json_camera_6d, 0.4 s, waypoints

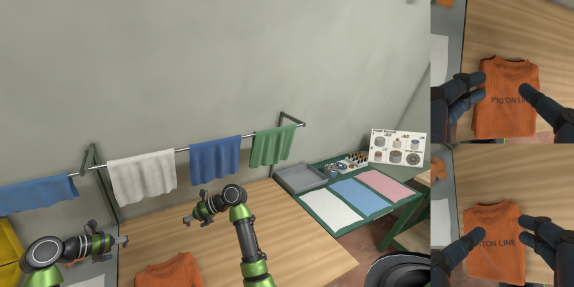R -79 318 768, -37 65 67, 89 5 45, 40, tips 0 -29 145, 12 28 147, -12 28 146. L -349 372 673, 8 55 83, 89 -41 19, 39, tips 0 29 145, 12 -28 147, -12 -27 147. Base. Head -22 30. Camera 1816, 0 -86 -50
{"right": {"position": [-0.079, 0.318, 0.768], "rotation": [-0.258, -0.762, 0.594, 0.893, 0.046, 0.447], "gripper": 0.040, "thumb": [0.000, -0.029, 0.145], "index": [0.012, 0.028, 0.147], "middle": [-0.012, 0.028, 0.146]}, "left": {"position": [-0.349, 0.372, 0.673], "rotation": [-0.442, -0.724, 0.529, 0.893, -0.410, 0.185], "gripper": 0.039, "thumb": [0.000, 0.029, 0.145], "index": [0.012, -0.028, 0.147], "middle": [-0.012, -0.027, 0.147]}, "base": [0.000, 0.000, 0.000], "head": [-0.386, 0.524]}

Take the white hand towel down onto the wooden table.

{"right": {"position": [-0.082, 0.259, 0.742], "rotation": [-0.321, -0.811, 0.489, 0.871, -0.051, 0.488], "gripper": 0.040, "thumb": [0.000, -0.029, 0.145], "index": [0.012, 0.028, 0.147], "middle": [-0.012, 0.028, 0.147]}, "left": {"position": [-0.352, 0.313, 0.646], "rotation": [-0.347, -0.808, 0.475, 0.937, -0.313, 0.153], "gripper": 0.039, "thumb": [0.000, 0.029, 0.145], "index": [0.012, -0.028, 0.147], "middle": [-0.012, -0.028, 0.147]}, "base": [0.000, 0.000, 0.000], "head": [-0.384, 0.525]}
